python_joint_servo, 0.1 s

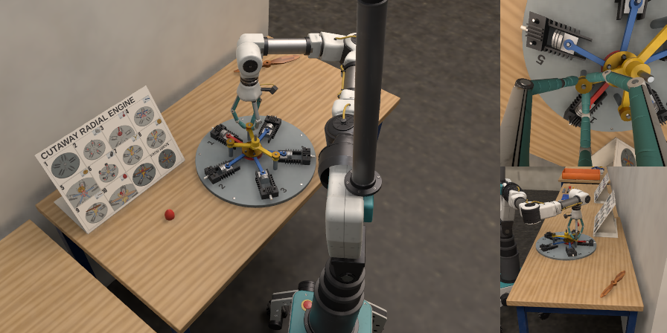R joints 85 97 -73 113 -87 94 130, 375 -467 86, 0 0 -100, 41 91 0, 19, tips 0 -16 198, 15 2 198, -12 12 198. Torso joints 254. Base. Camera 154 799 1346, 11 -64 -76, -99 -17 -1
arm.servo_j([1.486, 1.700, -1.272, 1.968, -1.522, 1.644, 2.264])
arm.gripper.move(0.019)
arm.move_thumb(0.000, -0.016, 0.198)
arm.move_index(0.015, 0.002, 0.198)
arm.move_middle(-0.012, 0.012, 0.198)
torso.move(0.254)
base.move(0.000, 0.000, 0.000)

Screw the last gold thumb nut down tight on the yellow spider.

arm.servo_j([1.487, 1.706, -1.269, 1.974, -1.519, 1.638, 2.299])
arm.gripper.move(0.039)
arm.move_thumb(0.001, 0.011, 0.187)
arm.move_index(-0.032, 0.007, 0.179)
arm.move_middle(0.013, -0.032, 0.175)
